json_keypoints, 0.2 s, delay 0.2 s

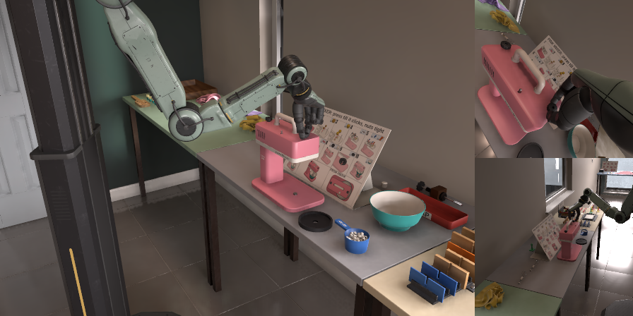R 597 170 1070, -1 0 -100, 60 80 -1, 7, tips 17 38 147, 21 75 149, 8 52 83, -13 49 75. Base. Camera 405 -1178 1549, -2 92 -39, 100 1 -3
{"arm": {"points": [597.9, 170.3, 1190.2, 589.2, 159.3, 1070.3, 605.1, 180.7, 1070.1], "thumb": [17.5, 38.1, 147.2], "index": [20.8, 75.4, 149.1], "middle": [8.0, 52.3, 83.4], "ring": [-13.2, 48.6, 74.5]}, "base": [0.0, 0.0, 0.000]}

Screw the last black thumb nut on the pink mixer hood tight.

{"arm": {"points": [598.2, 170.1, 1191.0, 588.8, 166.5, 1071.0, 607.7, 173.0, 1071.0], "thumb": [22.3, 46.7, 145.5], "index": [22.3, 66.4, 147.1], "middle": [8.1, 52.4, 78.0], "ring": [-13.2, 49.5, 70.5]}}
